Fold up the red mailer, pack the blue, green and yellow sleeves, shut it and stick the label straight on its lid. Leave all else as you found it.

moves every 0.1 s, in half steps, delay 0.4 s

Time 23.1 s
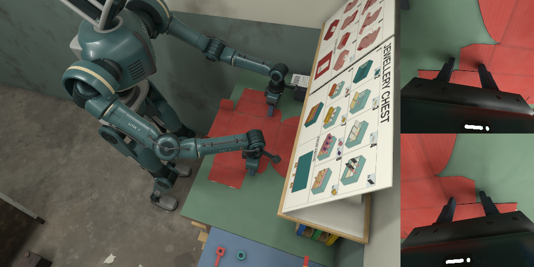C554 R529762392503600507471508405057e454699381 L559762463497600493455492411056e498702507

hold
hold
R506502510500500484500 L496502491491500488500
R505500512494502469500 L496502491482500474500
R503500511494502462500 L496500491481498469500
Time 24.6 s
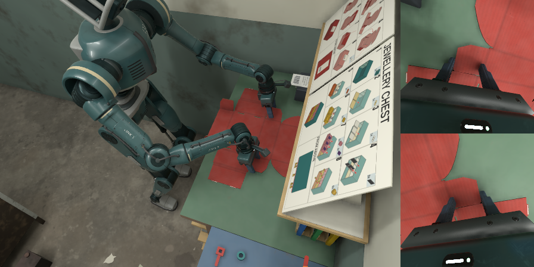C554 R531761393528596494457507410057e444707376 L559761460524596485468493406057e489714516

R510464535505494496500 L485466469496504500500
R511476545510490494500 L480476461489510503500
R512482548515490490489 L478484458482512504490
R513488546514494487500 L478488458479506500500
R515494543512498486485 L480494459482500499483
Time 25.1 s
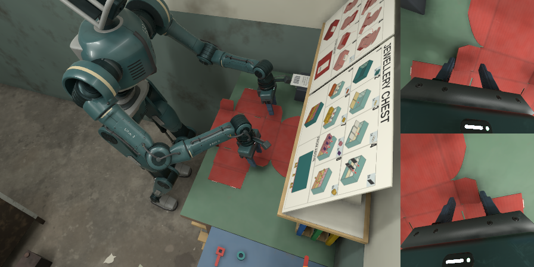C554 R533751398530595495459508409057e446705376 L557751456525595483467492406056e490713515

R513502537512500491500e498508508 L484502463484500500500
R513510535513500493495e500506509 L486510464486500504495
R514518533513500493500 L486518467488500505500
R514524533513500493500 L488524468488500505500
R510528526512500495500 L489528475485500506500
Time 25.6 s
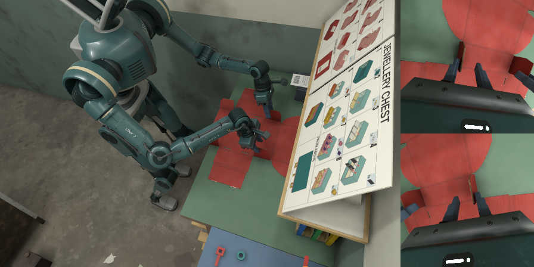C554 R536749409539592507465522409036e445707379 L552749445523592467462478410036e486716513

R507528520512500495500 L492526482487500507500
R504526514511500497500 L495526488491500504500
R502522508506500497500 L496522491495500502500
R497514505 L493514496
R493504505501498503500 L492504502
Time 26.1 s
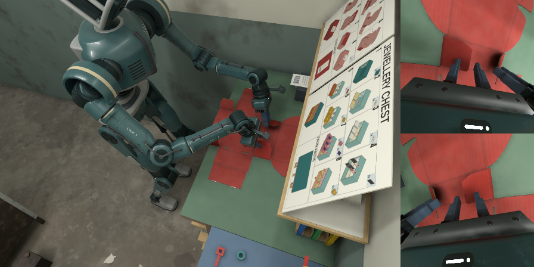C554 R539755417544588518466534412032e445710383 L549755438518588457464465414033e483718510

R491490500498496512500 L493490508510502506500
R492476489493494521503 L501476514519506511503
R491468472485496519500 L510468526523504504500
R487470463482498513504 L514470536523500497500
R483480456479500509500 L517480544522500494500
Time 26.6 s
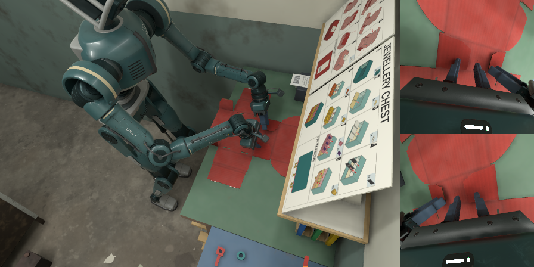C554 R538757419541589520467535413032e445711384 L547757438516589457464465414033e483719510

R482490454479500509500 L520488546521500491500
R485492457483500506500 L518494542518500492500
R486490467486500504500 L514492536515500494503
R493494480492500502500 L510492519
hold
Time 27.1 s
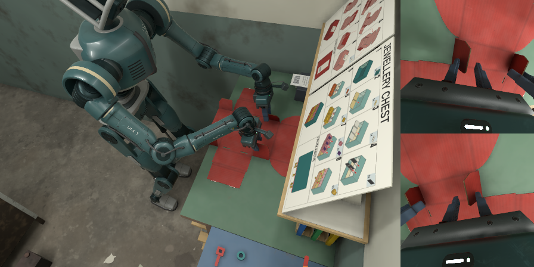C554 R535750408529595505465516408037e448705380 L551750447518595476462484409036e489714511

R500500500
hold
hold
hold
hold
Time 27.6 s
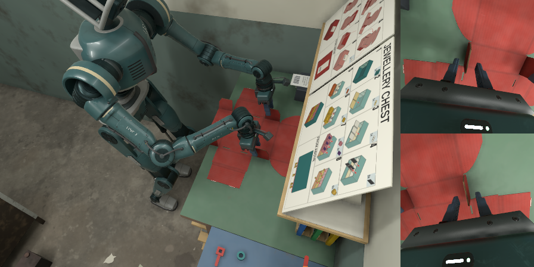C554 R533749404527596499465509407037e448704378 L554749452520596482462491408039e490713513

hold
L497502501
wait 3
R506506497500500512494 L505506498507500508484
R510514494500500521500 L509514496515502518500
R514516496501500523500 L513516493517502523500
R512516495500500525500 L512516495517500523500
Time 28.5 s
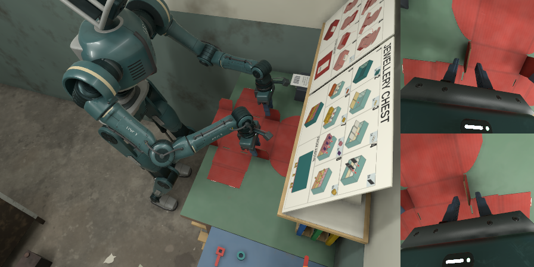C554 R533749404527596499465509407037e448704378 L553749452520596482462491408039e490713513

R512514495501500526500 L510514494517500523500
R510514494502500522500 L509512496516502520500
R506508497500500512500 L505508498511502513500
R501502498500500504500
hold
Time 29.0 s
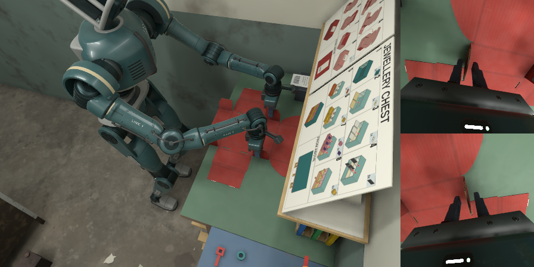C554 R536753403506600500464502407031e459695389 L556753451501600497462498407023e497700499

L499500502500498500478
hold
L500500500500500500500
hold
hold
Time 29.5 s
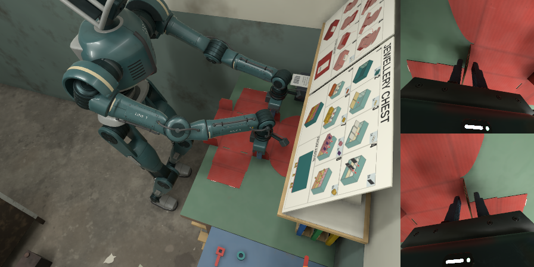C554 R537754402500600500464500407031e463691394 L557754451495600502462500408020e499693493

hold
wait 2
R496496503501500503500 L497498501495500488500
R491492504502500505500 L494494503490500474500
R488490505503500506500 L491492509488500468500
R488492505503500506500 L492494507487500470500
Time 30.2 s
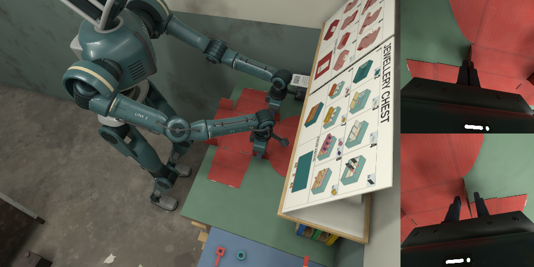C554 R537754402500600500464500407031e463691393 L557754451495600502462500407002e499693493

R488494505502500508500 L493494505487500470500
R488494505502500508500 L490494506488500468500
R485492506503500506500 L490496506488500468500
R485494506503500506488 L490496506488500468500e466534557
R485496506502500508500 L490498506489500466500
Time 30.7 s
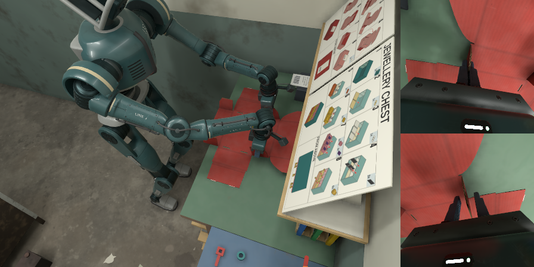C554 R534752403494600502464500407031e463690393 L555752452520598491462500407002e491711509

R487496507502500508500 L490498506486500467500
R485496506502500508500 L489500508486500467500
R486496504503500506500 L490500506489500471500
R491498504 L494502503493500480500
L497502501
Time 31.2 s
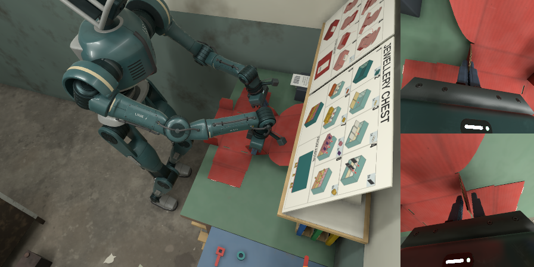C554 R530750405487599505464500407019e463690393 L551750453547586480462500407002e482720523

hold
R501500498499500502480
hold
R500500500500500500500
hold
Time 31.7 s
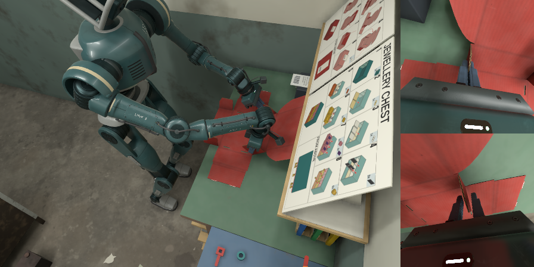C554 R528750406484599506464500407019e463691393 L549750454559577476462500407002e476723528

hold
hold
L503502504501500498520
hold
hold
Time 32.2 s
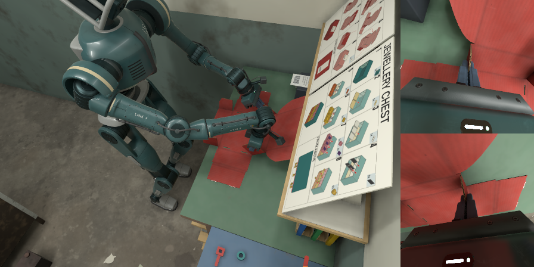C554 R528750406484598507464501407002e463691393 L549750453559577475462499408002e476723528

hold
L497496501500500500518
R497502501496498491500 L477470508503502506500
R495502502492498482500 L455442519508508514535
R492502502491500479500 L451442518511518518500
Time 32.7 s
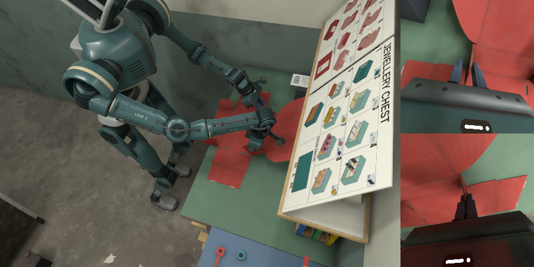C554 R528750406483598507463500407002e463690393 L549750454559577475461500408022e476723529

R492502502491500479500e468530464 L458464513511526518500
R492504502491500479500 L467478509511532518500
R492504502491500479500 L472486509512534516500
R491502504492500482500 L476492505513534514500
R491502504492500482500 L482496504514534512500
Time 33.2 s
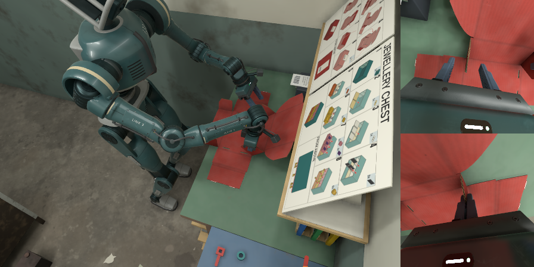C554 R527750406497600501464500407002e456698386 L540740457547584474451501413066e479721532

R494504503491498479500 L485498503514532512500
R492504502491498479500 L487500502515532511500
R492504502491500479500 L490502501516534509500
R494506503491500479500 L490504501516534509500
R495506502493500480500 L492506502516532509500
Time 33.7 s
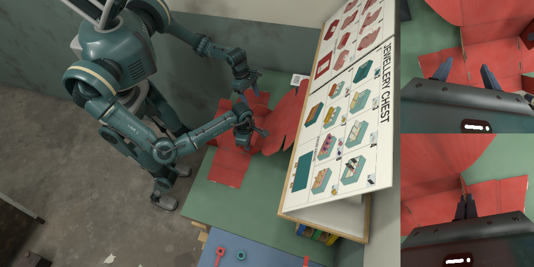C554 R524751407516599494464500407002e448704379 L534738459527593474426503433066e485716534

R495504502493500480500 L493508501516534509500
R492506502491500479500 L494508499517534507500
R494506503491500479500 L497508498517534507500
R494506503492500482500 L497508498517532507500
R494506503492500482500 L497508498517532507500
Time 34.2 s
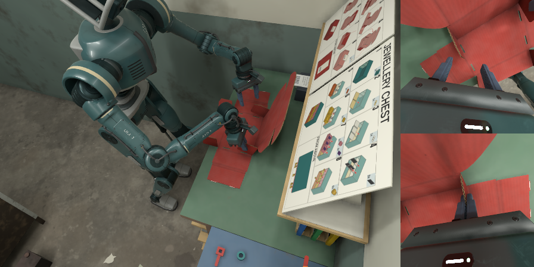C554 R522752408534593487464500407002e440709375 L531739460512598482408504460066e491711531

R489512503492500482500 L496508500515534506500
R486516504493498484500 L497508498515532506500e524470490
R489512503 L498506499510520503500e521474496
R495508502500500500500 L502502501503506502500
hold
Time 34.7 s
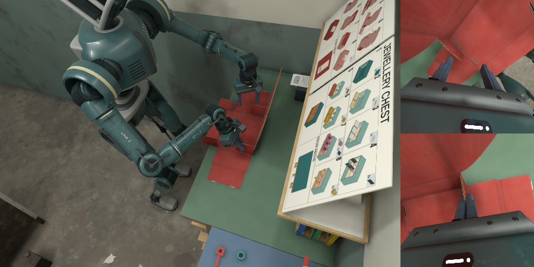C554 R520753409550584480463500407002e433713373 L530741459502600496400502492066e496706526

hold
L497512498
L495526497
L495532497
L495530497500498500500
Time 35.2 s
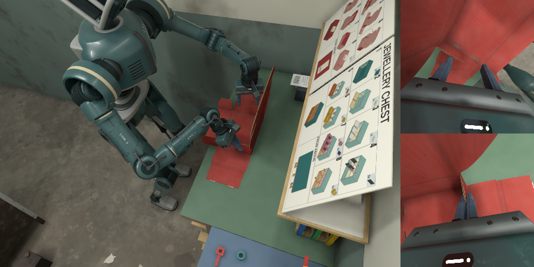C554 R519754409555581479464500407002e431714373 L530742459500600500400500501066e498703525

L494530499
hold
hold
R500506500502500505522
R499500502502500505528 L497524501
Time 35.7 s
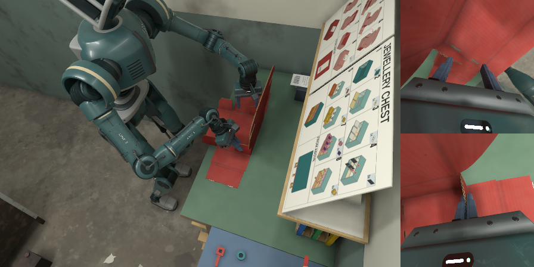C554 R518754409556580479464500407002e431715373 L529746458503600499400503499066e497704526

R484466507e510488490
R471430516502500505495e511482485
R454422536502500501500e507492495
R440442558e498506508
R433456575508498493500e493518521
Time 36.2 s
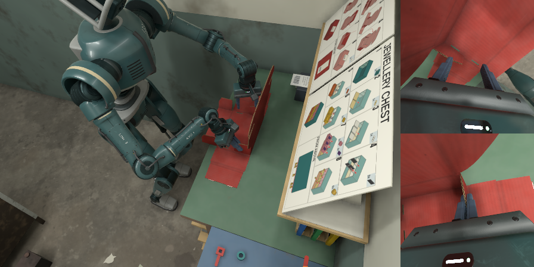C554 R516752410554581478464499407002e431714372 L529745458503600499400503499066e497704526

R434466582508498491500e491524529
R433476586509498489500e491528536
R436484590510498487500e493530542
R452500594509498484500e495530550
R467518596506498485500e496528560
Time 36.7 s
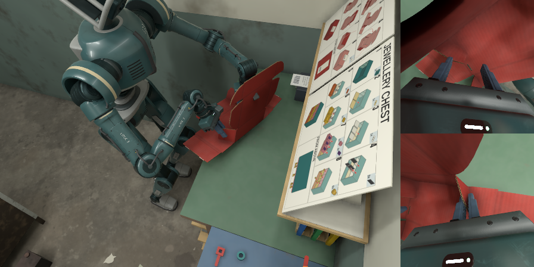C554 R499740423552581474464494407007e432716376 L530745459504600500400504498067e497704526

R485534597504498484500e497526563
R499548596504498484500e498522565
R508556592503498486500e498518565
R513564587502498488500e498514565
R519574581504496493500e496510560
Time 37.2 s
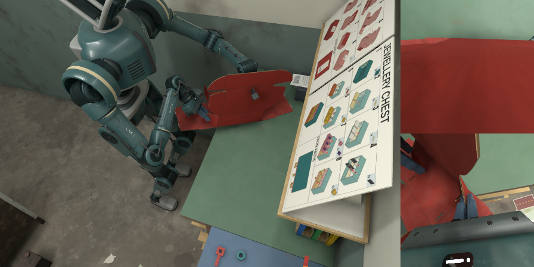C554 R486743447558577474464496407002e433723392 L530745458505600499400505499067e497704526

R522580563501494498500
R533584532503490504500
R547582515
R546558503
R504500500499500502500 L507506499499500502500
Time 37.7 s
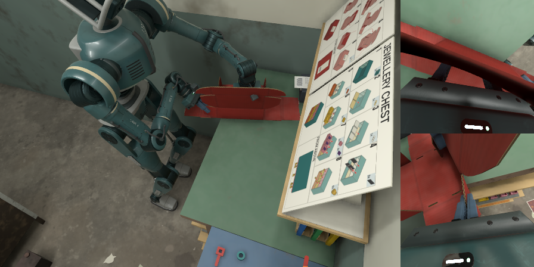C554 R487755465566568467457498410008e432726411 L529746459504600500400504500067e497704526

R504500500
R512504507504492500500
hold
hold
hold
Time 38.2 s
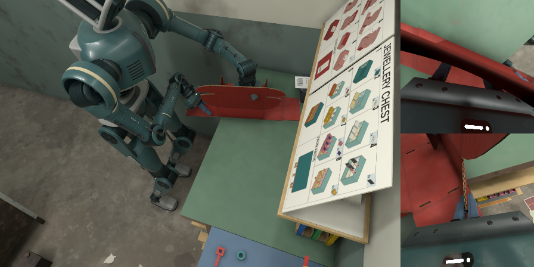C554 R488760467564568464455496411005e432727415 L531746459505600499400505501066e497704527

R509504500
R505504491498490503500 L494512499503498511500
R501504478498488503500 L491514500503498515500
R497504460497486505500 L488518498503498515500
R495502440497484505500e496492422 L489522499
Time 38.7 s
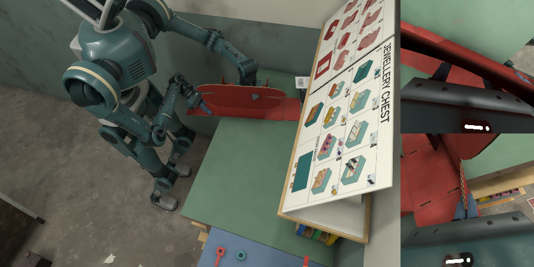C554 R488760467565568467456498410004e431727413 L531746459505600499400505500066e497704527

R498502421497480505500e492486399
R502504410497478505500e486478389 L488524500
R511504403497478505500e483468383
R519502401499478506500e480456384 L488524500502502508500
R532502398499476506500e480446388
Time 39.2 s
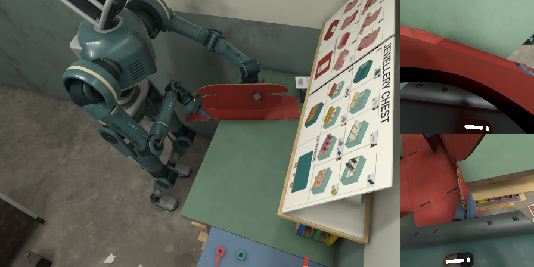C554 R487760455570568476469498405002e429726396 L531745459501600500400501499067e497704525

R543504398499478506500e481438398 L487522502
R558508397498480503500e486436414 L487524502
R573512394496482503500e490436428 L487526502
R582514399496484503500e500442447 L486526504
R583514413496488503500e515452469 L484528505
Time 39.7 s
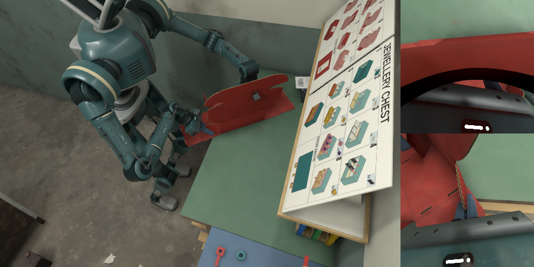C554 R491759432573568494493498400002e423714366 L530745458502600499400502499067e497704525

R582514427495492504500
R582514436497494505500 L482528504
R578514447497498505500
R568512460495502504500 L480528503
R546512475
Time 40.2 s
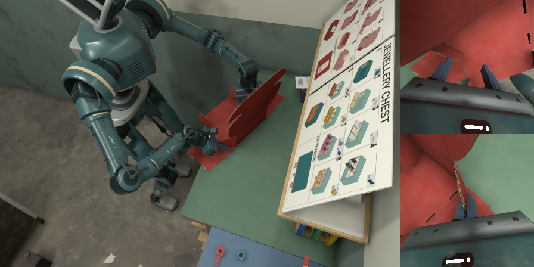C554 R508759412573567513519498402003e423697351 L530746458503600499400503499068e497704525

R525512484496512503500
L483528502
hold
R511512488497512505500
R511508488 L486520501
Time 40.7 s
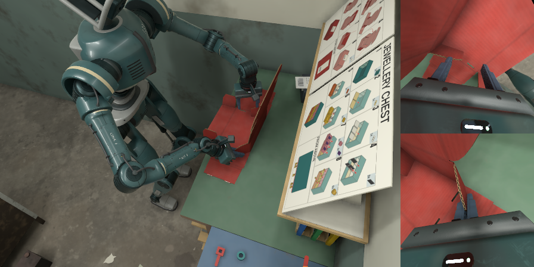C554 R519759406572567519528498404003e428692350 L530746458503600499400503499068e497704525

R511504488 L486514501
R511504485 L486512501
R505504482
R504504481 L488514500
R504504481
L491520504
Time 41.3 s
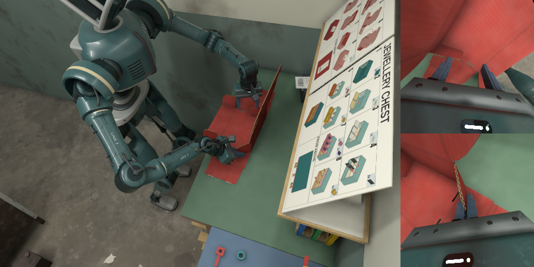C554 R520758406571568518527498404003e428692350 L530746458502600500400502499067e497704525

L491524504
L490528506
R503506483 L488530505
hold
hold
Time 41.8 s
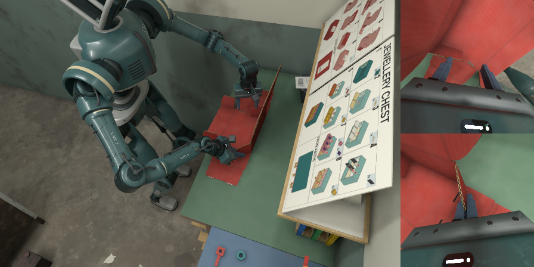C554 R519758405571568518526498404002e428692350 L529746458501600499400501500067e497704525

R501498498500500500500
hold
R501500498
hold
R500498500500500500500
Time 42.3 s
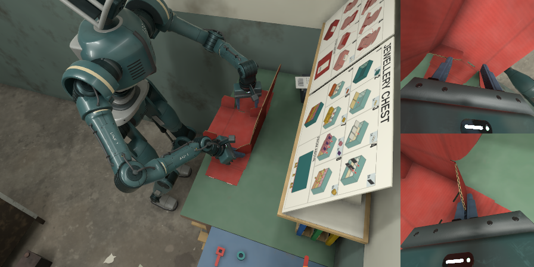C554 R519758405571568518527497404002e428692350 L529746458502600499400502499067e497704525

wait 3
R501500498502500501528
R503502499
L493526508
hold
hold
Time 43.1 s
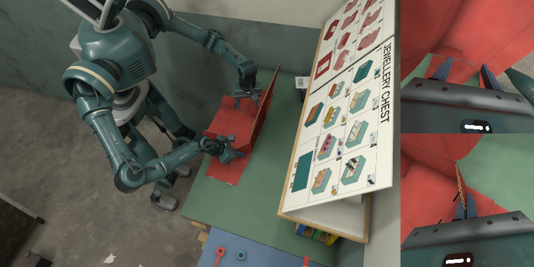C554 R519758405572568517527496404003e428692350 L529746458502600499400502499067e497705525

hold
hold
hold
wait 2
R503504499
hold
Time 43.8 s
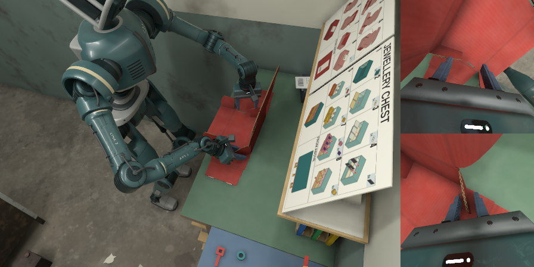C554 R519758405571568518527496404030e428692350 L529746457502600499400502500066e497705525

hold
R500500500
R484486488 L496522507504502509500
R467468477500502500500 L499516506
R461456480501506503500 L500512504504504509500
R461452492500510504500 L503508504
R471462502501520507500 L506504501502504505500
R484474507503528511500 L506500501503504504500
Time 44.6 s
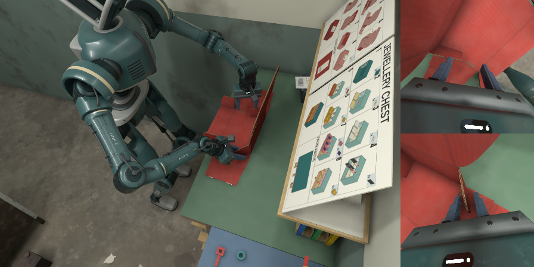C554 R517756403571568517527496404030e424690347 L529746457501600499400501501066e497704525

R491482511504532514500e529504514 L505502503
R494486510502534513500e536504518 L503504506
R495490513502534513500 L504506509501500503500
R497490514502534513500 L506506510
R497492514501532514500 L506508510
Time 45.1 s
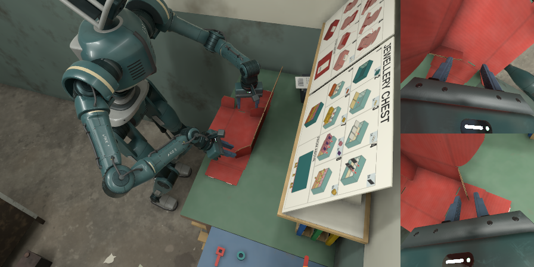C554 R509745403569572506510499400030e423688346 L530745458499600501400499504066e498703524

R498492512502530513500 L504508509
R499494506502520508500 L503508506
hold
hold
hold
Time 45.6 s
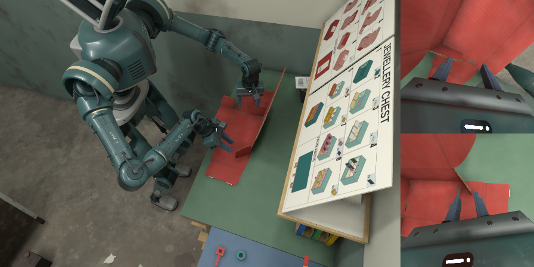C554 R507742406558580487479500402030e433691353 L531745459499600500400499505066e498703525

R508506493506510515500 L501514503
R513512489510520531500 L498518503
R514524492513520535500 L498522503
R510538494514516533500 L500526504
R505550496510508526500 L501528503
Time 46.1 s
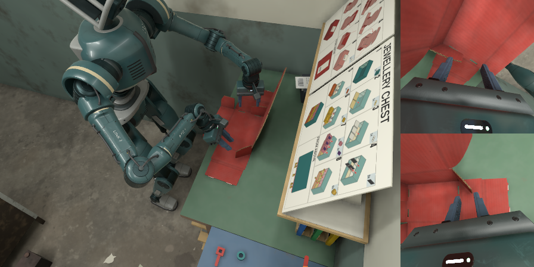C554 R507742406554583484472500404030e435691354 L531745459499600501400499505066e498703525

R503550499508502518500e510510515 L498526503
R503534499504500509500e505504507 L498528503
hold
hold
hold
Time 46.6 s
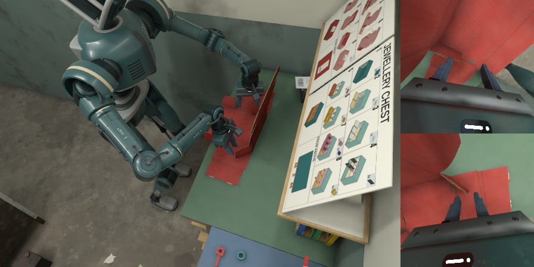C554 R509751405526596488459500409030e441692360 L531746460500600500400500504065e498703526

R503502499
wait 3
R515504522502498501500
R526504544
R528504557499498502500
R528504557
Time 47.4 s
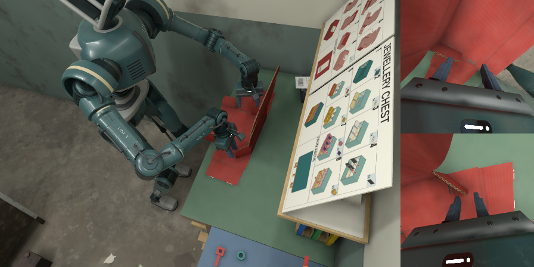C554 R509753405524596489459500409030e441692360 L531746460501600500400501504065e497703526

R529502551
R531500543
R536500534
R539500524
R525502512
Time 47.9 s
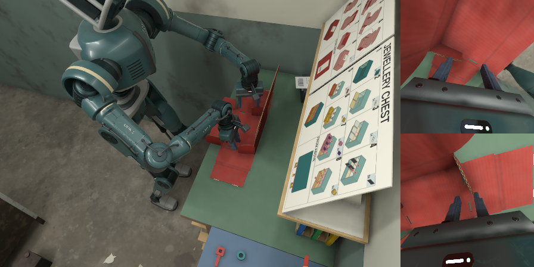C554 R515754417524597489460500408030e450694371 L531746459502600499400502504066e497703526

R505502503500500500514
R485504494e492498482
R470504483500500500517e482498467 L497524505
R469502465 L502518505504502509500
R474498451 L507510504
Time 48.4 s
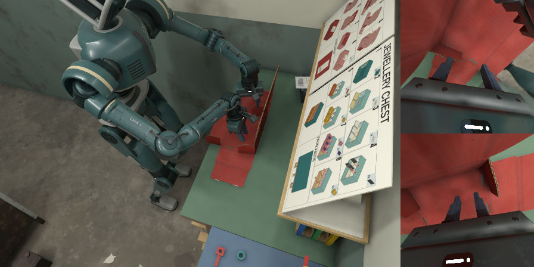C554 R522753424524597489460500408030e455694378 L531746459502600499400502504066e497703526

R483496456 L508504502
R491496472 L506500501502500505500
R497498489 L503500502
R499498497
R500500500
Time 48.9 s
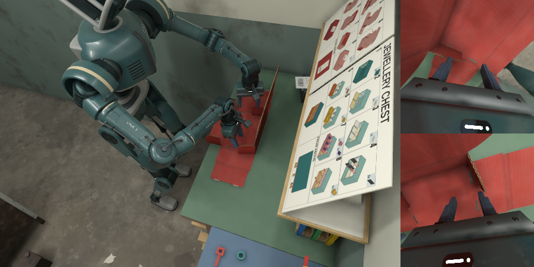C554 R515753416524596489460500408050e449693368 L532746459500600500400500505066e498703525

hold
hold
hold
hold
R499500502
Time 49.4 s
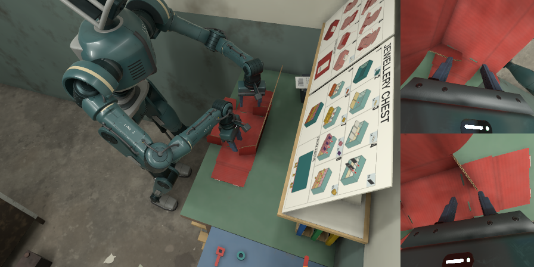C554 R514752413524597489460500408050e448693367 L532745460498600501400498506066e499702524

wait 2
R500502500
hold
R497482501 L497508501
R495448502 L495514502499494502500
R485432515498500495460 L492520502499492502500
R470444534496498486460e502484492 L494526503502492501500
R457466549492498482460e503496499 L488528505503494504500
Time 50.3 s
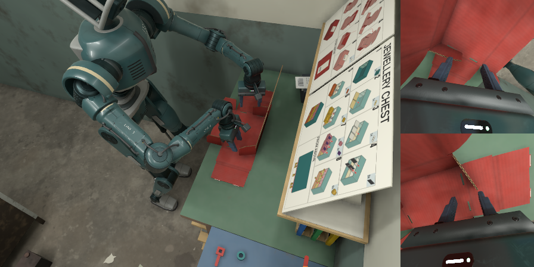C554 R514752413524597489460500408050e448693367 L532745459498600501400498506066e498702524

R449484559489498478462 L481528510
R448494565489498475500 L476526514
R446494564489498475500 L473526515504498509500
R446494564489498475500 L477526512
R446494564490498474500 L486526508
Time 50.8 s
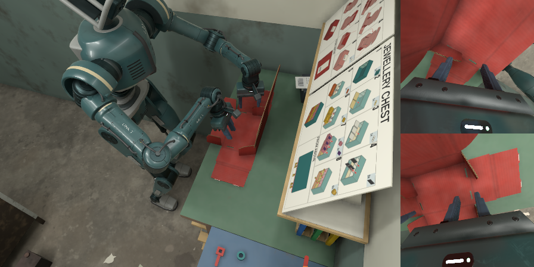C554 R506738422535593486461500408025e448690366 L531746459502600499400502500067e497704526

R458496550493498480500e517516544
R480498523
hold
hold
hold
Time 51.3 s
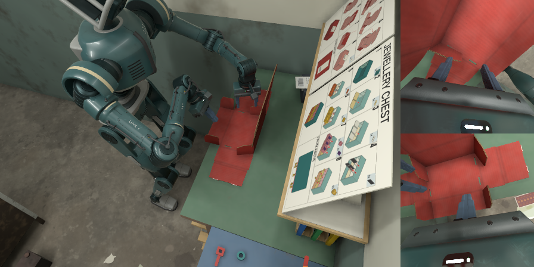C554 R491736439556580478463500407000e452697377 L529746460503600499400503499067e496705528

hold
hold
R504502500
hold
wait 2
R502526538497500496500 L492526507
